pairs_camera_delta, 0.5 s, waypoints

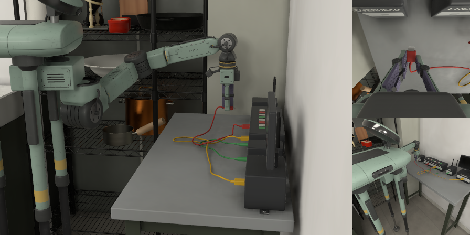R 201 -48 1905, 3 96 27, -18 27 -94, 20. Base. Camera 1426, -1 -96 -27

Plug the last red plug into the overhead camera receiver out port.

position x=+57 y=+12 z=+49 rotation rx=+0.5 ry=+0.2 rz=-0.4 grip=-20 | base forward=-1 left=+0 turn_left=+0.0
